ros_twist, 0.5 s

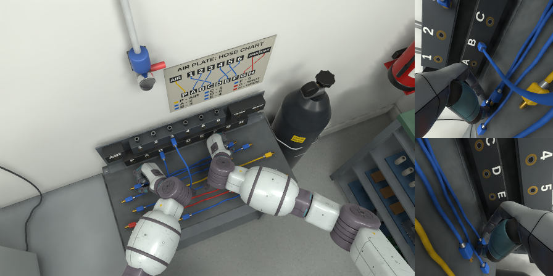R 794 -147 781, 15 -63 -76, 98 16 6, 8, tips 21 38 154, 24 78 154, 9 54 93. L 766 230 781, 6 58 -81, -100 2 -5, 6, tips 21 -39 153, 23 -77 155, 9 -54 93. Base. Camera 347 153 2059, 36 -17 -92, -37 -93 2

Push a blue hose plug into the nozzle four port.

right_twist: {linear: {x: 0.000, y: 0.000, z: 0.000}, angular: {x: 0.00, y: 0.00, z: 0.00}}
right_gripper: {position: 0.000}
right_thumb: {thumb_x: 0.001, thumb_y: 0.013, thumb_z: 0.000}
right_index: {index_x: 0.000, index_y: -0.005, index_z: 0.002}
right_middle: {middle_x: 0.000, middle_y: 0.000, middle_z: 0.000}
left_twist: {linear: {x: 0.000, y: 0.000, z: 0.000}, angular: {x: 0.00, y: 0.00, z: 0.00}}
left_gripper: {position: 0.000}
left_thumb: {thumb_x: -0.001, thumb_y: -0.008, thumb_z: -0.001}
left_index: {index_x: -0.001, index_y: 0.007, index_z: 0.000}
left_middle: {middle_x: 0.000, middle_y: 0.000, middle_z: 0.000}
cmd_vel: {linear: {x: 0.000, y: 0.000}, angular: {z: 0.000}}
